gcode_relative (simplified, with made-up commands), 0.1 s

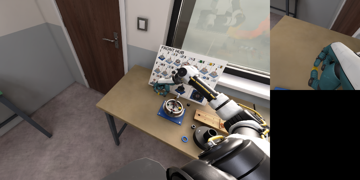R 440 -399 90, -10 33 -94, 91 41 4, 2, tips 17 34 106, 18 58 108, 6 43 67, -10 41 59, -21 41 54. Base. Head -27 46. Camera 67 -43 653, 61 -31 -73, -45 -89 0

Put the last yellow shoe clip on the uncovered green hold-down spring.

G91 G1 X-8.9 Y-4.3 Z-1.3 A0.2 B-0.2 C6.0 S0.4
